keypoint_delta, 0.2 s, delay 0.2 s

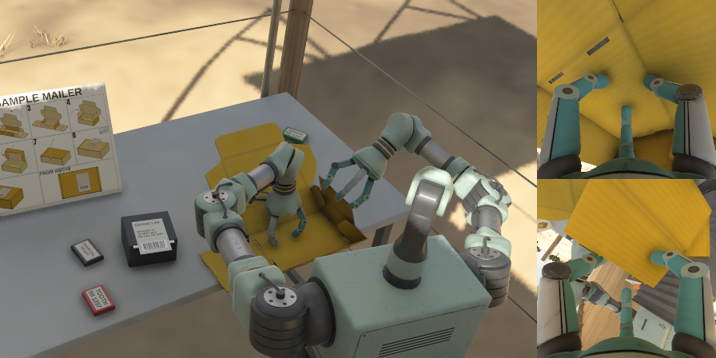R 322 1141 1412, -63 64 -43, 62 9 -78, 75, tips 0 -45 147, 40 23 146, -39 22 147. L 189 1272 1392, 8 100 0, -52 4 85, 56, tips 0 35 146, 32 -18 146, -31 -18 147. Base. Camera 1291, 8 62 78, 99 -12 0

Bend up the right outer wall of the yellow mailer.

R507452504505504496498500504t500502500i495496500m502499500 L497517497499501512512500490t500501501i515490504m500500500 B500500500
